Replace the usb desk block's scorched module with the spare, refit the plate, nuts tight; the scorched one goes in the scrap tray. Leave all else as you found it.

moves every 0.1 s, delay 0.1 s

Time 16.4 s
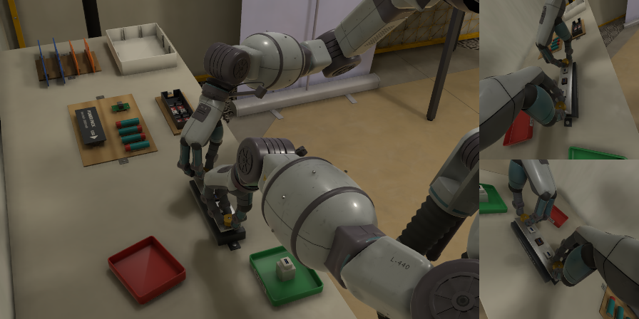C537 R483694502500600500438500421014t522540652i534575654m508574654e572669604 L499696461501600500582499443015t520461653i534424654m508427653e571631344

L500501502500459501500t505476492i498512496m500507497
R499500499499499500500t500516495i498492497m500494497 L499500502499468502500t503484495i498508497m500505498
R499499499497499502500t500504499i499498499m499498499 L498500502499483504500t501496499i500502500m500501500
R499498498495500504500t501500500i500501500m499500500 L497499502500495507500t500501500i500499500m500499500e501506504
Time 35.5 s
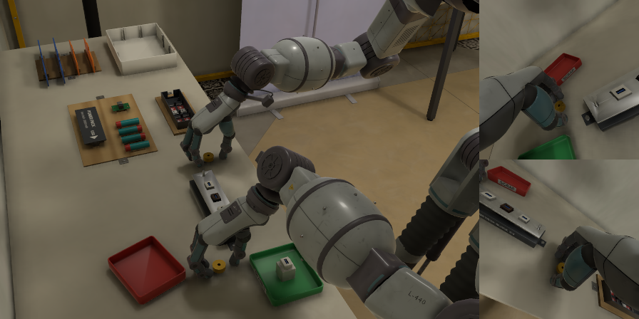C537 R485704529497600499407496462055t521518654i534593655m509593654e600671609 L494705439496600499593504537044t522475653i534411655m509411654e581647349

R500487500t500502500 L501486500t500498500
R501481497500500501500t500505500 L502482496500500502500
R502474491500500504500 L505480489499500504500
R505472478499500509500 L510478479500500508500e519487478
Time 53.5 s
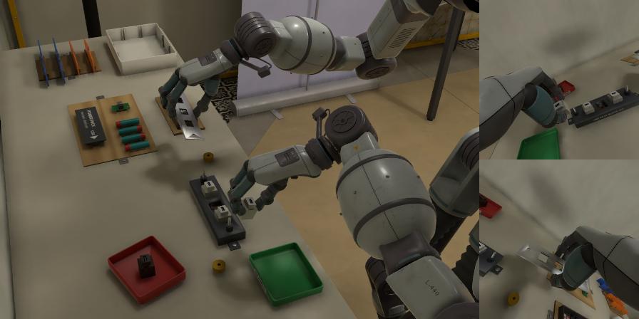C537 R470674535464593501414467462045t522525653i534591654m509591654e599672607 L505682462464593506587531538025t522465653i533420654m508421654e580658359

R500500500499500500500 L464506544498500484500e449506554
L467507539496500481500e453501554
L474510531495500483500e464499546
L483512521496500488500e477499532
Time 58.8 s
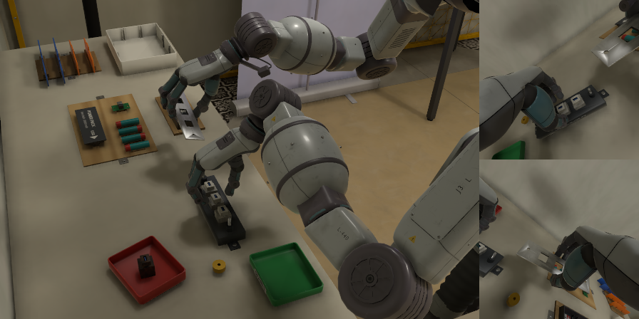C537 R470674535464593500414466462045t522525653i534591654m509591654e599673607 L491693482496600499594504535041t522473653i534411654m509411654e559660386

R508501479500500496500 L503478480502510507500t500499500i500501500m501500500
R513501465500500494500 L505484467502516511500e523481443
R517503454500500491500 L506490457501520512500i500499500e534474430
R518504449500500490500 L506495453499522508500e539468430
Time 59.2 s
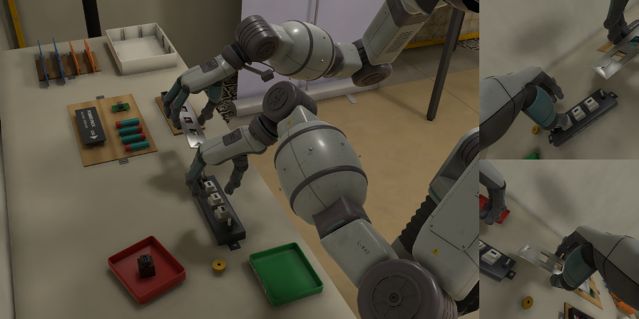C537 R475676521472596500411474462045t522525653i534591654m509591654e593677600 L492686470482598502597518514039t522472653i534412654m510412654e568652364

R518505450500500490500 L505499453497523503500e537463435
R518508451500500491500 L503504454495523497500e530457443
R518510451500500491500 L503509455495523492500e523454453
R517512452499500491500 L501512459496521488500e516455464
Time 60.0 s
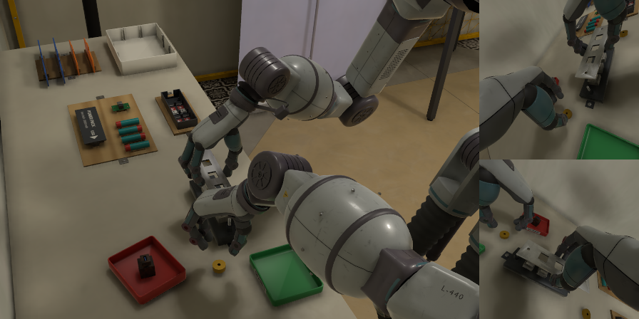C537 R490687484497600500407497462045t522525653i534591655m509591654e580690570 L494695439499600500592501461040t522472653i534412654m510412654e583625333

R503513494499500499500
R502507498
hold
hold
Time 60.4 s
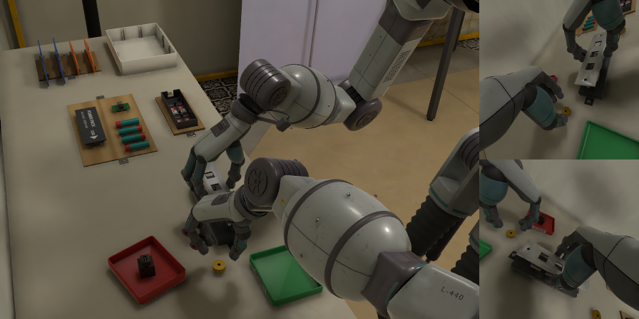C537 R491690482498600499407498462045t522525653i534591655m509591654e582690569 L494695439500600500592500461040t522472653i534412654m510412654e583625333

hold
R500503500502499501500
R501506500504499502500
R501506500
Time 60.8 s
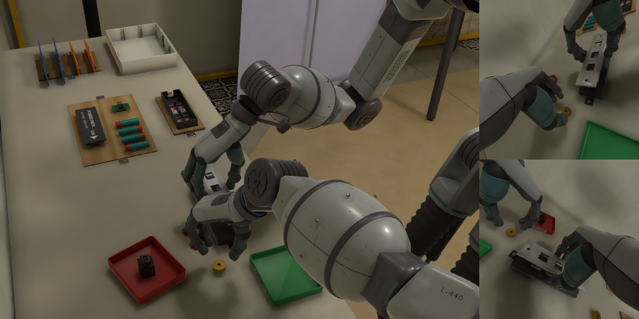C537 R491692482496600502408497462045t522525653i534591655m509591654e582690570 L494695439500600500592500461040t522472653i534412654m510412654e583625333

R501505500501500500500
R500504500
R500502500501499500500
R499501500
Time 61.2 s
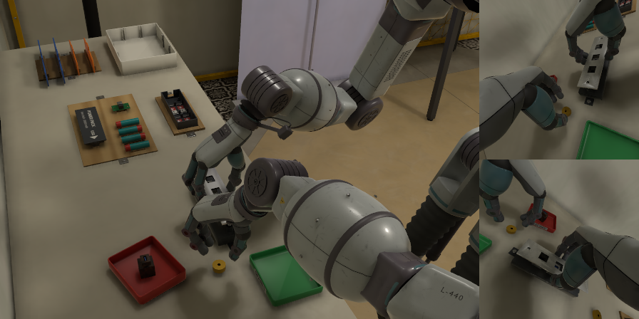C537 R491694482496600503408498461045t522525653i534591655m509591654e583690570 L494695439500600500592500461040t522472653i534412654m510412654e583625333

R498501500500500500500
R498501499
R498500498500501500500
R498500499
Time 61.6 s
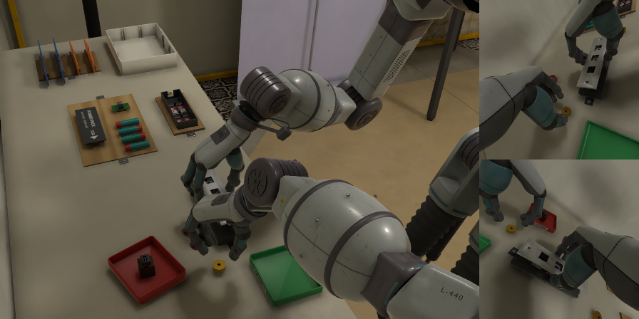C537 R490694482496600503408498462045t522525653i534591655m509591655e582690569 L494695439500600500592500461040t522472653i534412654m510412654e583625333

hold
R500501501
R501501501
hold
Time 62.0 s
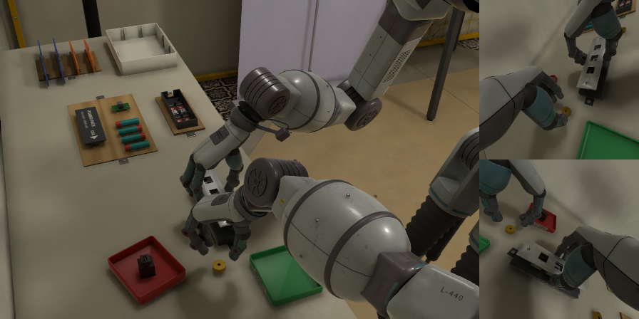C537 R490694482496600503408498462045t522525653i534591655m509591655e582690569 L494695439500600500592500461040t522472653i534412654m510412654e583625333

R501500500
R501500500
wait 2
R501501501
R502502501
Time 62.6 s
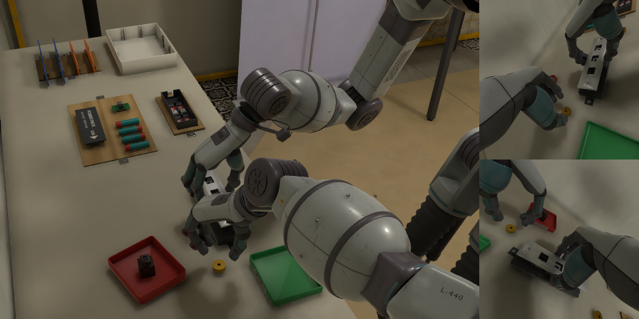C537 R491694482496600503408498462045t522525653i534591655m509591655e583690570 L494695439500600500592500461040t522472653i534412654m510412654e583625333

R501503500
R501503499
R500503498500499500500
R498501499
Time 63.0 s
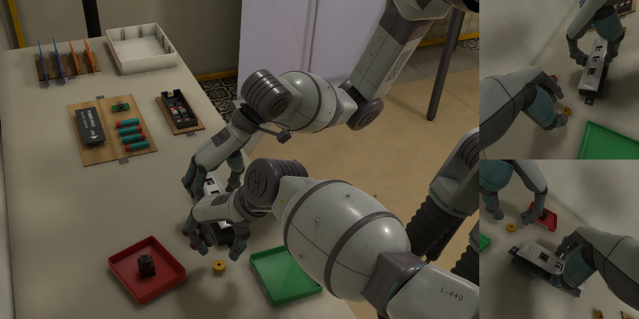C537 R491696482496600503408498462045t522526653i534591655m509591655e584690570 L494695439500600500592500461040t522472653i534412654m510412654e583625333

R498501501500500500500
R499501502500501500500
hold
R502500501
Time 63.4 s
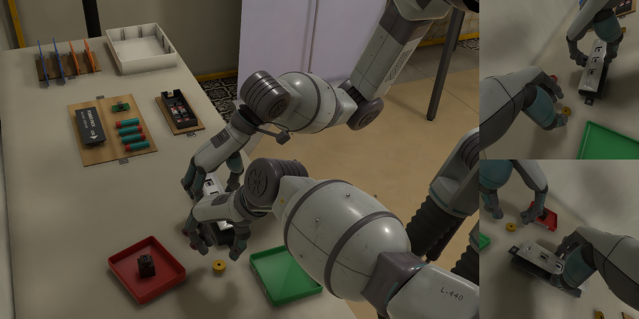C537 R490696482496600503408498462045t522525653i534591655m509591655e584690570 L494695439500600500592500461040t522472653i534412654m510412654e583625333

hold
R501501499
R500502499
hold
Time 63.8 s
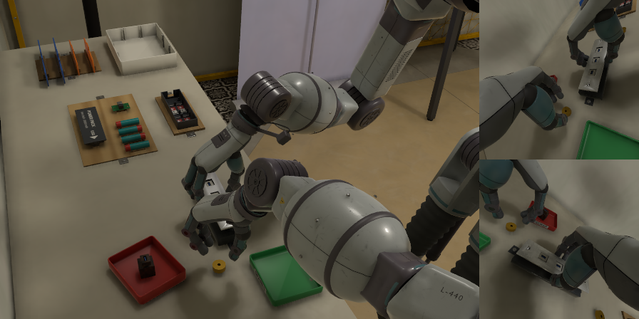C537 R491697482496600504408498462045t522525653i534591655m509591655e584691570 L494695439500600500592500461040t522472653i534412654m510412654e583625333

hold
hold
R500502500
R500504500
R500504500
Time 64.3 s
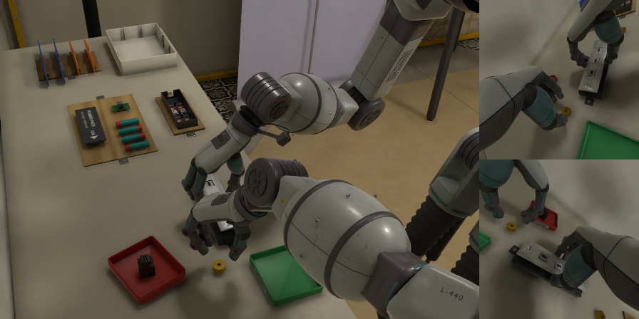C537 R491698482496600504408498462045t522525653i534591655m509591655e585691570 L494695439500600500592500461040t522472653i534412654m510412654e583625333

R500503500t501509499i499494499m500495499
Rt500503500i500498500m500498500
Rt500499500i500501500m500501500
hold
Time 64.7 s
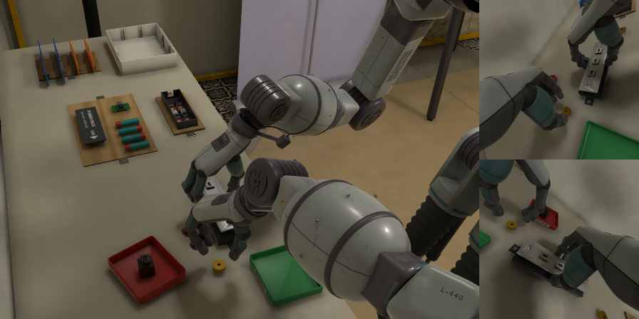C537 R491698482496600503408498462048t522524653i534592655m509592655e585691570 L494695439500600500592500461040t522472653i534412654m510412654e583625333

Ri500501500m500501500
Rt500499500i500501500m500501500
Rt500497500i500503500m500503500
Rt500496500i500504500m500504500
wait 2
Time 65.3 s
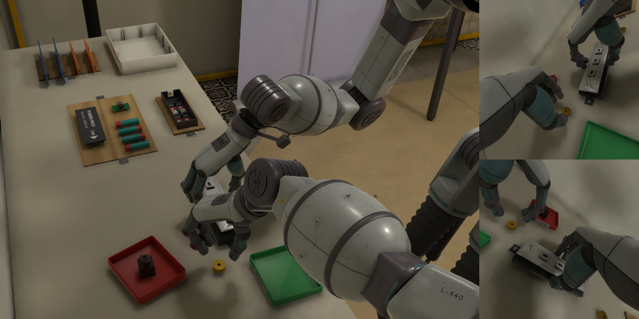C537 R491699482496600504408498462056t522520653i534596655m509596655e585691570 L494695439500600500592500461040t522472653i534412654m510412654e583625333

R500499500
R500495500
R500489500i499500500
R500482500
R499477502500499501500t500503500i500498500m500498500
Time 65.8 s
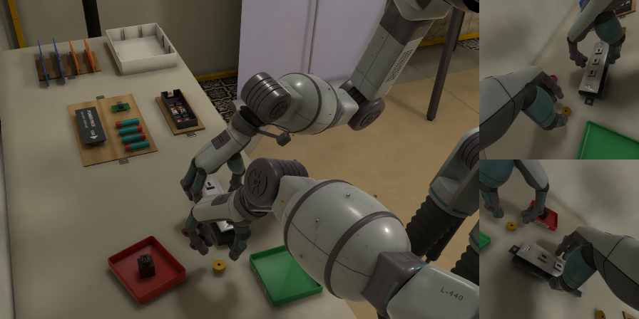C537 R491695482496600503408498462057t522519653i534596655m509597655e583690569 L494695439500600500592500461040t522472653i534412654m510412654e583625333

R498478512498494504500t500506500i500495500m500494500
R498483525497488507500i500495500
R498490538498483509500t500504500i500495500m500494500
R497494546499480510500t499500500i500499500m500499500
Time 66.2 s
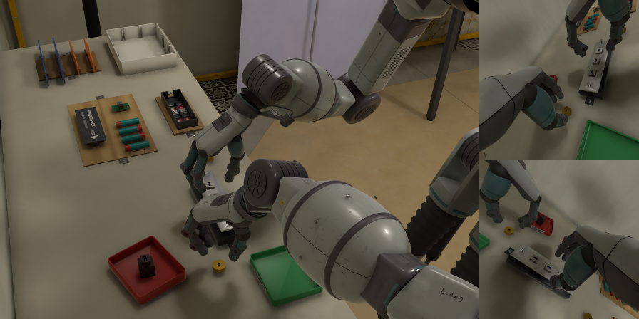C537 R490687489488599500413490451046t522524653i534592655m509591655e584684585 L494695438500600500592500461040t522472653i534412654m510412654e583625333

R496498548501478507500t500504499i500498499m500498499
R495502548503478503500t500501500i500498500m500499500
R493505547504478497500i500499500m500499500
R492507546505478492500t500505499i500498500m500497499
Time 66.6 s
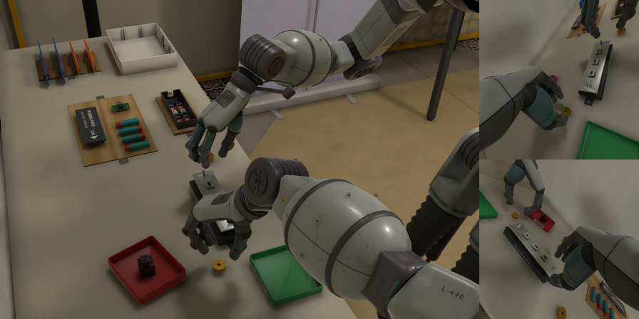C537 R488686509481598498435486426042t522527653i534589654m509589655e585662617 L494695439500600500592500461040t522472653i534412654m510412654e583625333

R491511545504479488500t500501500i500499500m500499500
R491515540502482487500t500503500i500499500m500498500e478458526
R494516528501488490500t500499500m500501500
R497515514500494494500t500499500m500501500
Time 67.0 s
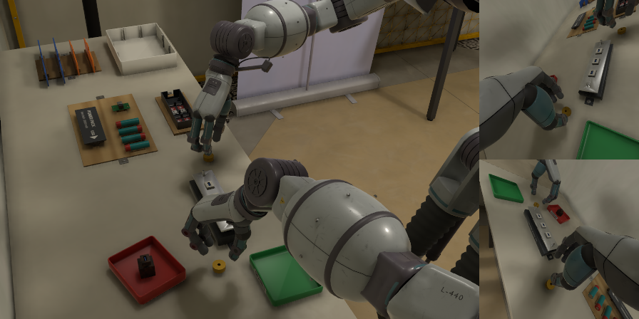C537 R485692527496600500458498409038t522529653i534588654m509587654e577644629 L494696439500600500592500461040t522472653i534412654m510412654e583625333

R499509505500497497500
R500503502
hold
hold
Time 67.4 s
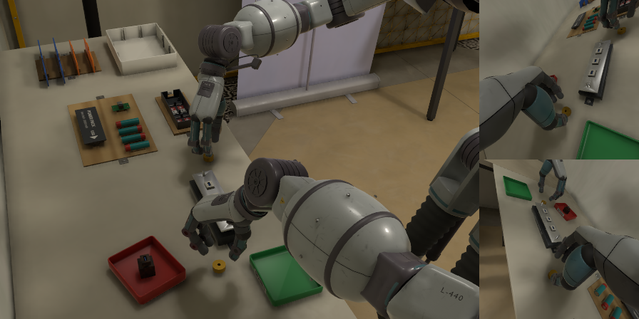C537 R485695529500600500461500408039t522528653i534588654m509588654e576644629 L494695439500600500592500461040t522472653i534412654m510412654e583625333

R499502504t500501500i500499500m500499500 L499506500t500499500i500501500m499501500
R497505507t500503500 L499512500t500496500
R497513507t501516497i499493499m500493498 L498516500t501483497i499507499m499507498
R498520505t499500500i500501500m501500500 L497517500t500499500i500500501m500500501
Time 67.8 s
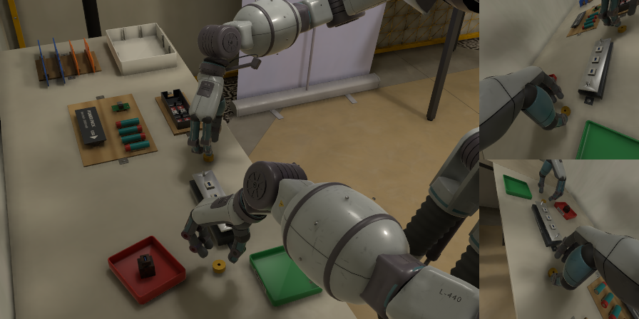C537 R484696531500600500461500408036t522530653i534587654m509587654e577643630 L494699439500600500592500461036t522469653i533413654m509413654e583627334

R499519502t501510498i500494499m500494499 L498515500i500500501m500500501
R500513500t499495502i501501501m500501502 L499511500t499506501i501500500m500499501
R501510500t500499500m500500501 L500509500t500499500i500502499
R501509500t499494502i500502501 L500508500t500491499i500505499m500504499
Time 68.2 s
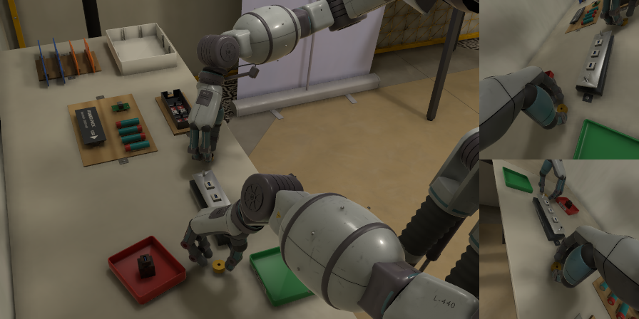C537 R484704532500600500461500408027t522536652i534583654m509583654e578646628 L493705439500600500592500461033t522468653i534415655m509414654e584630335

R500505500t500497501 L500504500t500499500i500501500m500501500
Lt500503500i500499500
Lt500505501
Rt500503500i500497500m500498500 Lt500500501i500501500m500501500
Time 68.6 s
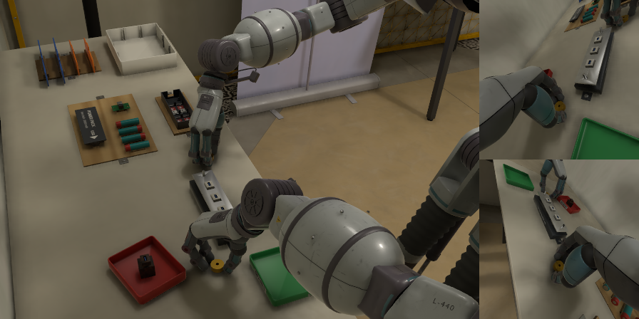C537 R484705531500600500461500408032t521532654i534585655m509584655e578646628 L493706439500600500592500461030t522467653i534416654m509416654e584630336

Rt500506500i500494500m500495500 Lt500496500i500503500m500505500
Ri500494500m500495500 Lt500494500i500503500
Rt501513497i499493498m500494498 Li500504500m500505500
Rt502523493i499489497m499490496 Lt499500500i500499500m501500500
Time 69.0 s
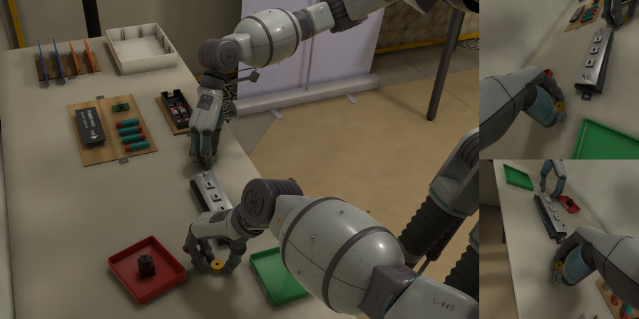C537 R484705532500600500461500408021t522537654i534579655m509580655e578646628 L493706439500600500592500461023t522463653i534419654m509420654e584630336

Rt501518494i499492497m499492496 Lt501489497i499505499m500505498
Rt501515496i499493498m499492497 Lt502478493i499510497m499510496
Rt502512497m500493498 Lt503473491i498513497m499513495
Rt502511497i499494498 Lt502477491i498512496
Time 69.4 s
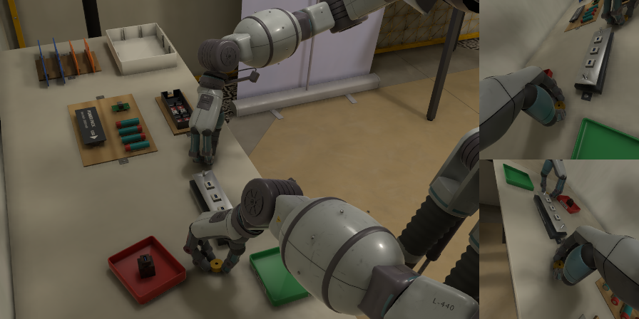C537 R484705532500600500461500408017t521541653i534577654m508578654e578646628 L493706439500600500592500461016t522458652i534421654m508422654e584630336

Rt502509498i499495499m500496499 Lt502478492
Rt501506498i499497499m500497499 Lt501482494i499511497m500510496
Rt501504499i499498499m500498499 Lt501484495i499509498
Rt500502499 Lt501485495i499508498m500509497
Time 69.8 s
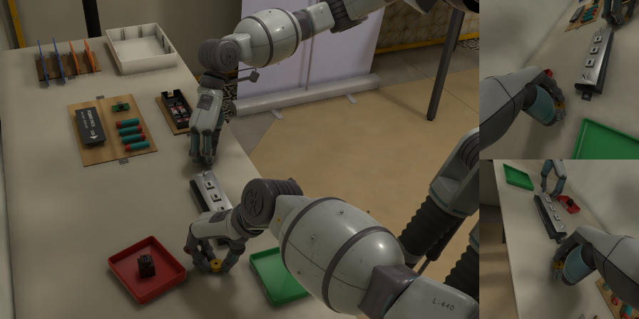C537 R484705532500600500461500408018t521540653i534578654m508579654e578646628 L493706439500600500592500461016t522458652i534422654m508423654e584630336

Ri499498500 Lt500489497i499506498m500506498
R500498500t501506499i499497500m500497499 L500499500t500492498i499505499m500505499
R500496500t501511497i499495498m500495498 L500496500t499494498i499503499m500504499
R500493500t501513497i499493498m500494498 L500493500t499495499m500503499e497493498
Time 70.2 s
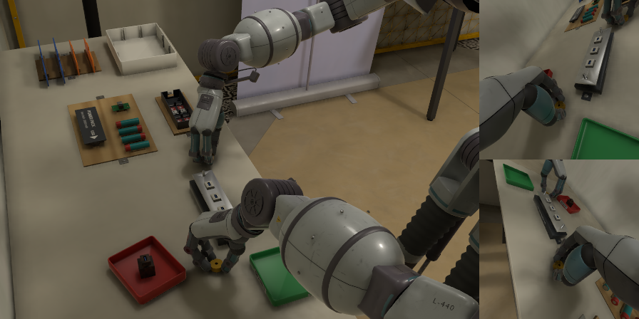C537 R484705532500600500461500408018t521539653i533578655m508578654e578646628 L493706439500600500592500461017t522460653i534422654m509422654e584630335

R500490500t501510497i499494498m500495498 L500490500t499497499i499502499m500502499
R500488500i499495499 L500488500t500497499
R500486499t501508498 L500486500t500496499i500501500
R500478496500498500500m500496499 L501479502500502500500t501493498i500502499m500504498
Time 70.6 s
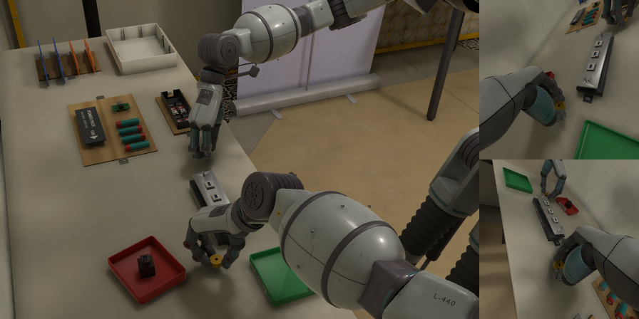C537 R484700532500600500461500408017t521540653i534578654m508578654e577644630 L493701439500600500592500461019t521461653i533422654m509422654e583627334

R499471491500495500500t501507498 L502473506500505500500t501488497i499505499m500506498
R498469478500487500500i499496499m500497499 L503470517500513499500
R498473465500479499500t501506499i499497499 L505472528500521499500t501486496i499507498m500507497
R497482457500474499500t501505499e456519466 L506481533500525500500t501488496i499506498m500507497e476480506
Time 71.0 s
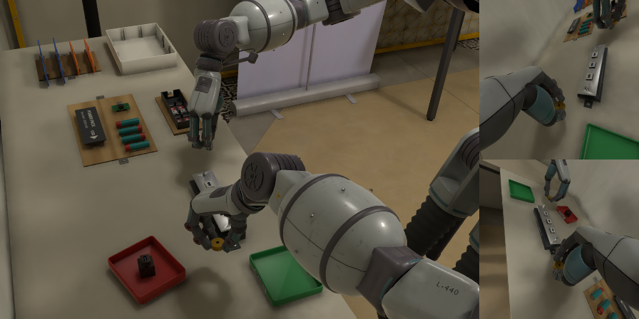C537 R484688525499600500475500403018t521539653i533577654m508578654e566643626 L495689444500600500586500448017t521459653i534422654m509422654e578620334

R497492454500473499500m501498499 L506492533500526500500t500490497m500505498e475483509
R498499460500477499500t501505499i500498499 L505499529501523499500t500491498i499504499e477489510
R498502469500482500500 L505502524501518499500m500505498
R500506479499488500500 L505506517501513500500t501490497
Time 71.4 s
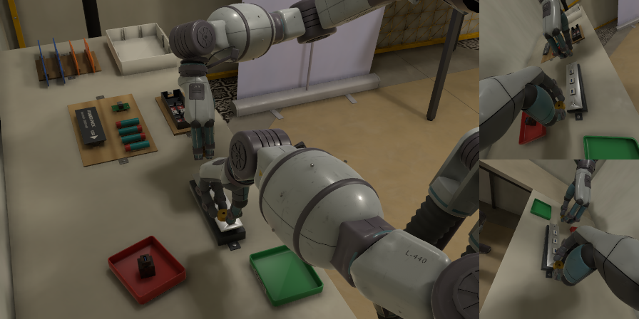C537 R483686507500600501511501401019t521539653i534578654m509579654e550651611 L497686457500600500562500422017t521460653i534422654m509423654e568615338

R500506487499492500500t501507498i499496499m500497499 L503506512501509500500t500491497
R501504494t501508498m500496499 L502505506500505500500t500493498i499503499m500504499
hold
R500500500t501509498i499495499 Lt500491498i499504499m500505498
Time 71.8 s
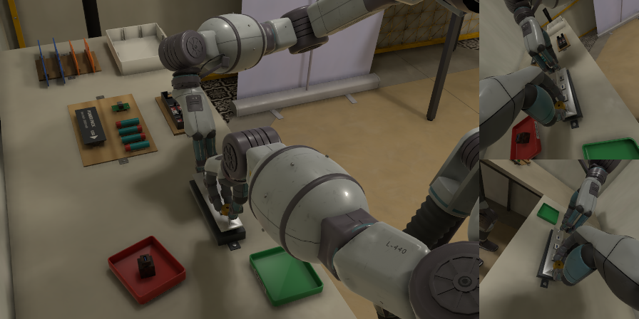C537 R483688502500600500521500402018t521539653i534578654m509579654e548653607 L498689461499600500553500415018t521460653i533422654m509422654e566616340

Rt501508498
Rt501507498i499496499 L500501500
R500503502t501505499i499497499m500497499 L502503500t500492498m500504498
R500505503t501504499i500498499m500498499 L504506500t500493498m500503499
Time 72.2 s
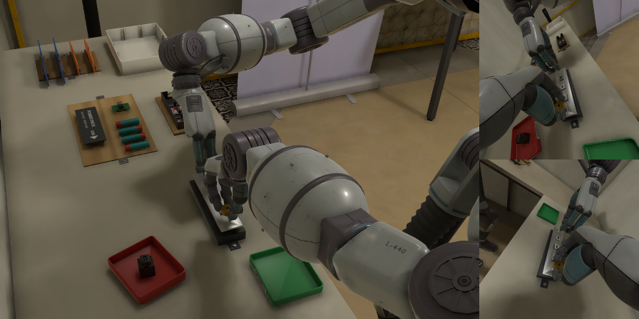C537 R483688502500600500521500402018t521539653i534578654m509579654e548653607 L498689461499600500553500415017t521460653i533422654m509423654e566616340

R500506502t500503499 L503507500t500494498i500503499
R500505500 L501505500
R501504499t500506499i499497500m500497499 L500503499
R501502500t501510497i499495499m499496498 L501503499t500491498i499504499m500505498
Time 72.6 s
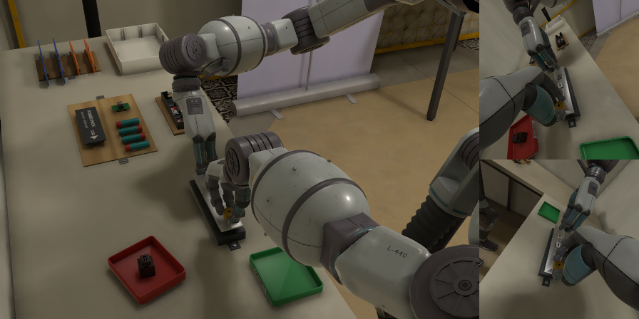C537 R483690503500600500521500402019t521539653i534578654m509578654e549654607 L499691461500600500553500415018t521460653i534422654m509422654e567617340

R500501501t502513497i499494499m499494498 L501502501t501489497i499505499m500506498
R500501502t501510497i499495498m500496498 L500501502t501488497i499506499
R499501501t501508498 L498501501t501489497
R498501499t501505499i499497499m500497499 Lt501491498i499505499
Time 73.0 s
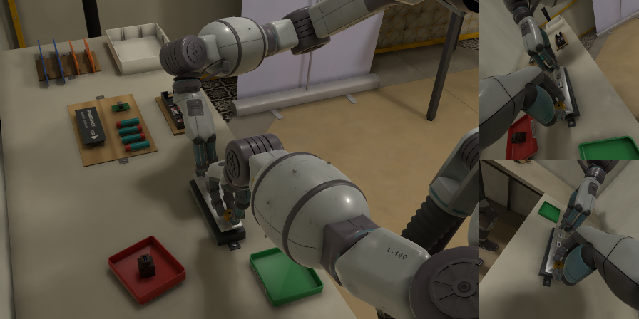C537 R483691503500600500521500402017t521540653i534577654m509578654e549654607 L499692461500600500553500415017t521460653i534422654m509422654e566618341

R499501498t501507498i499496499 L499501499t500493498i499503498m500504498
R500501498t501510498i499495499m500496499 L500501498t500495499i499502499m500502499
Rt501509498 L501500499t500497499i499501499
R500500501 L501500501t500495499i499502500
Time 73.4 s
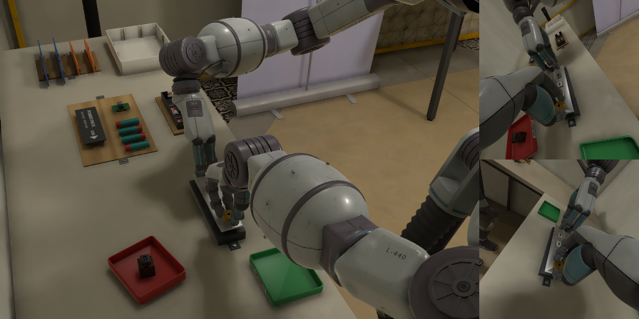C537 R482691503500600500521500402018t521540653i534578654m509578654e549654607 L499693461500600500553500415018t521460653i534422654m509422654e567618340

Rt501506498i499496499m500497499 Lt500492498i499504499m500504498
Rt501504499i499498499m500498499 Lt501489497i499506499m500506498
Rt501502499 Lm500505498
Rm500499500 Lt501491498i499504499
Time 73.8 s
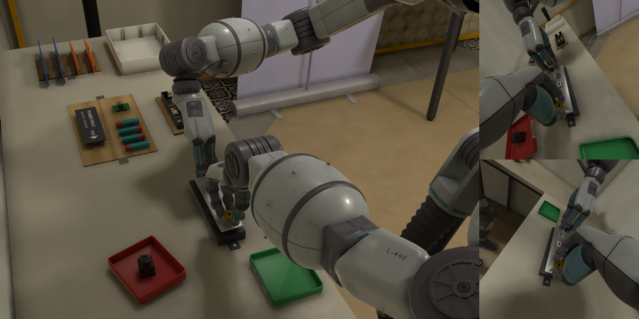C537 R482691503500600500521500402018t521539653i534578654m509579654e549654607 L499693461500600500553500415017t521460653i533422654m509423654e567618340

Rt501505499i499497499m500497499 Lt500493498i499503499m500503499
R501502500t501510498i499495499m500495499 L500502500t500495499
R501504500t501516496i499492498m500492497 L500504500t500496499i500502499m500502499
R500505500m500493497 L500505500
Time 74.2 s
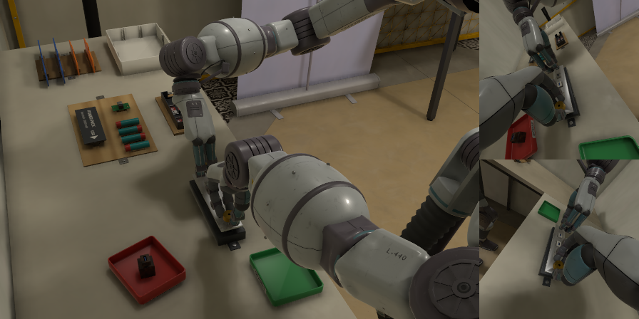C537 R483692503500600500521500402018t522540653i533578654m509578654e550654607 L499693461500600500553500415018t521461653i533422654m509423654e567619341

R500505501t501511497i499494498m500495498 L500504500500501500500t500496499
R500503500500505500500t501507498i499496499m500496499 L500502500500506500500t500494498i499503499m500503499
R500501500500512500500t501505499i499497499m500498499 L500501501500512500500t500491498i499504499m500504499
R500500500500518500500t501503499i499498499 L500501501500521499500t501489497i499505499m500505499e483478505
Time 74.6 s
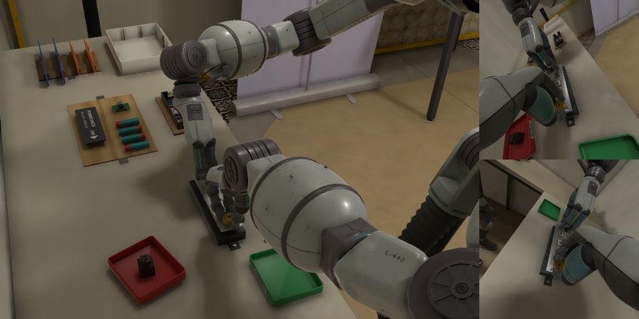C537 R482694503500600500515500401018t521540653i534577654m509578654e552655608 L499695461499600500547500412018t521461653i533422654m509423654e565617341

R500499500500521500500t501502499m500499499 L500501501500528499500t501486496i499506498m500506498
R500500500500523500500i500499500 L499501501500531500500i499505499e480487511
R500500500500525501500t501505499i500497499m500497499 L500501501500533500500t500489497i499504499m500504498e483503515
R500500500500527501500t501511498i499494499m500495499 L500501501500536499500t500490497m500503499e487523521
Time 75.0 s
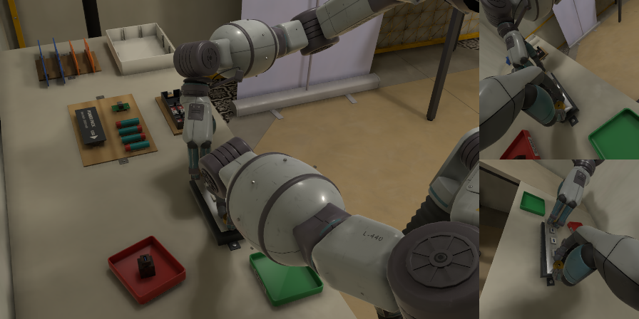C537 R483694503501600500483500401019t521539653i534578654m509579654e559656611 L499695461499600500508500400017t521460653i533423654m509424654e558612345

R500500500500528501500t502518495i498491497m500492497 L500501502500538499500t500492498i499503499e485526526
R500500499500530501500i498490497 L500501502500537499500m500502499
R499500499500531501500t502513496i499494498m500495498e523523487 L500501502499534499500t500493498i500502499
R499499499498522502500t501505499i500498500m500498500 L500500502501523498500t500497499i500501500m500501500
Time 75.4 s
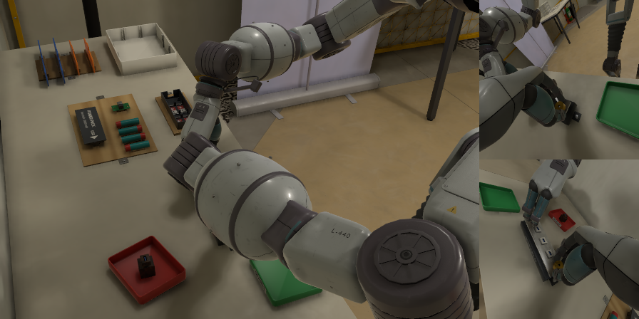C537 R483694502500600500442500418017t521540653i534577654m509577653e568663609 L499695461499600501455501411018t521461653i533423654m509424654e550619356

R499498499496509504500t500501500i500501500m500501500 L501500502503509497500t500499500i500499500m500499500
R498497498496501505500t500501500 L502498503505502496500t499499500
R497496496496499505500t500501499i500502500m500502500 L503497505505500496500t499499499i500499500m500498500
R498497491496499504500t500502499m500502500 L500498510503500497500t499498499i500498500m500498500
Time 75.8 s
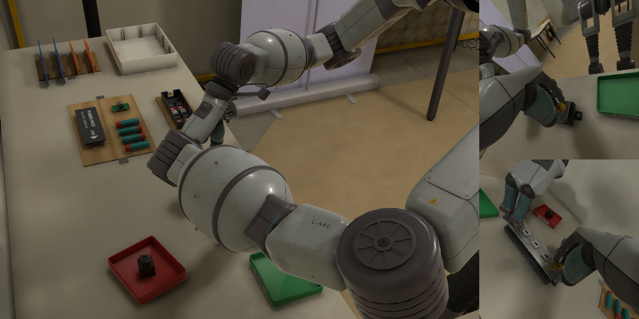C537 R482693502495600495432493427022t521534654i534578654m509577653e574666609 L499694462504600507442508419024t522467654i533422654m509423654e550621358

R501498485498500502500t500503499i500503500m500503500 L496499515t499496499i500497500m500497500
R500499482t502503498i500505500m500506500 L498500519t499496498i500495500m500495500
R494500481t503506498m500505501 L504500519i500496501m500495501
R487500485t501509498 L511500514e498501503
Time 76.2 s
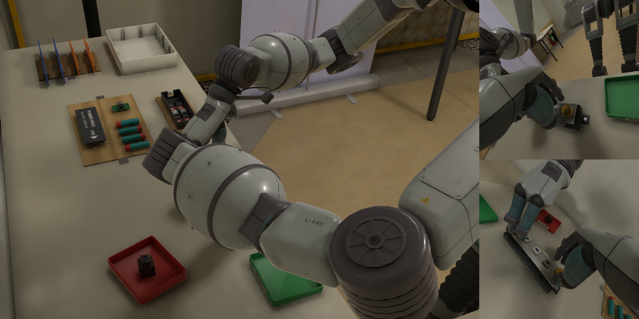C537 R482692496493599492432490428038t522524654i534582654m509583654e572669604 L498693469506600508442510419033t518472653i533418654m509418654e547623362

R483500491t498511498i500502501 L516501508t504495500i501498501m500498501e502500497
R481500501t495510498 L518501500t505496500e507501491
R483501511t493506499 L518501493t506497500e511501487
R490501517t493501500 L512501485500499499500t506501501e513500485
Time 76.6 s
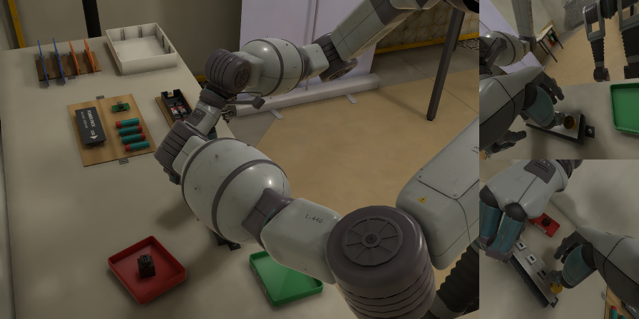C537 R475692494493599492431489428027t525537652i534585655m509584654e568669601 L505693471505599508442510419028t519464652i534416655m509416655e549622360

R499501518t495498500 L504501481t505503501e511499487
R507501515t498495501 L496502482t504506502e507499492
R513501511t500493502 L489502485t502509502e502498497
R515501504t502492502 L484501492t498511502
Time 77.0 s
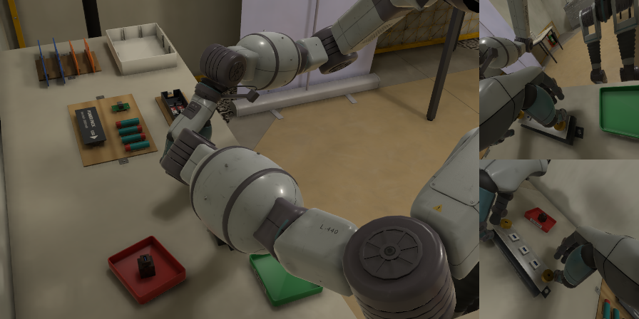C537 R475692501492599492432489428026t518538651i534585655m509584654e571666607 L506693465506599509442511419025t527461652i534415655m509416655e552621356

R516502497t504492502 L483501499t494511502
R514502490t506494501 L484501507t491509501
R510502485t508498501 L487501512t489504500
R502501483t508502500 L494500516t490498499
